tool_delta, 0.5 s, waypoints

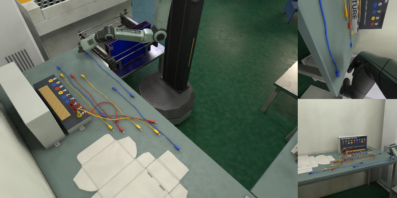R -463 958 1252, -52 62 59, -75 0 -66, 9, tips 22 36 128, 24 76 130, 8 52 90, -13 49 80. Base. Camera 1761, 0 78 63, 100 0 0

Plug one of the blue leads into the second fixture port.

R528499525501499501499t500500500i500500501m499500500r500500500
